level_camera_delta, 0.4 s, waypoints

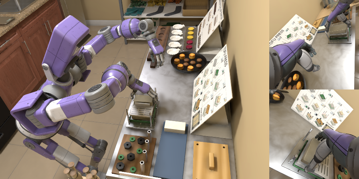R -36 854 912, 0 100 0, 98 0 -20, 96, tips 15 -18 119, 21 111 121, 4 112 122, -13 112 119. L 48 785 1141, 0 100 -1, -52 1 85, 42, tips 15 -18 125, 23 -76 125, 6 -75 126, -10 -40 66. Base. Camera 936, -7 65 76, 99 10 0

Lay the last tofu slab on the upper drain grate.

R517464483t500500500i500500500m500500500r500500500 L500500500500500500501t500500500i500500500r500500499
